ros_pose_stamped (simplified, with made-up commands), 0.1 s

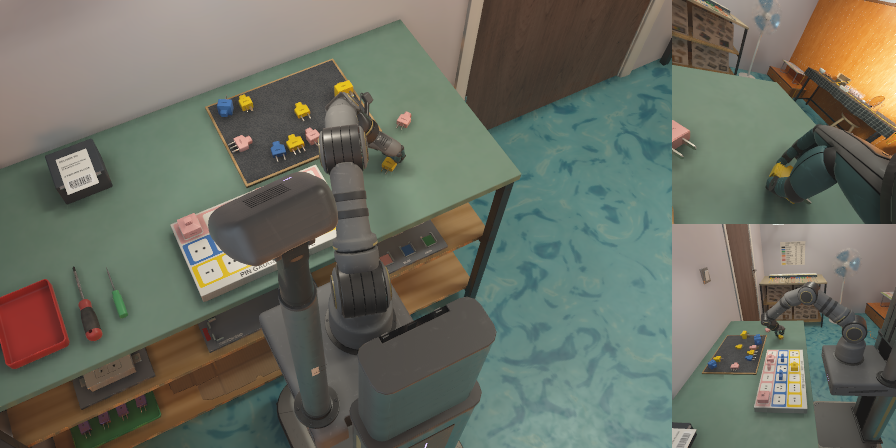R 437 -286 15, 14 -24 -96, -86 -50 0, 8, tips 12 26 104, 13 54 106, 5 38 52. Base. Camera -455 269 1415, 48 -21 -85, -44 -90 -3
pose: {position: {x: 0.4373, y: -0.2864, z: 0.0153}, orientation: {x: 0.858, y: -0.494, z: 0.120, w: 0.071}}
gripper: {position: 0.0078}
thumb: {thumb_x: 0.0123, thumb_y: 0.0255, thumb_z: 0.1043}
index: {index_x: 0.0126, index_y: 0.0539, index_z: 0.1057}
middle: {middle_x: 0.0055, middle_y: 0.0381, middle_z: 0.0523}
base: {forward: 0.0000, left: 0.0000, turn_left: 0.000}

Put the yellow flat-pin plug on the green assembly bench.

pose: {position: {x: 0.4372, y: -0.2863, z: 0.0176}, orientation: {x: 0.858, y: -0.494, z: 0.120, w: 0.070}}
gripper: {position: 0.0103}
thumb: {thumb_x: 0.0122, thumb_y: 0.0236, thumb_z: 0.1043}
index: {index_x: 0.0126, index_y: 0.0558, index_z: 0.1057}
middle: {middle_x: 0.0054, middle_y: 0.0375, middle_z: 0.0530}
base: {forward: 0.0000, left: -0.0001, turn_left: 0.000}
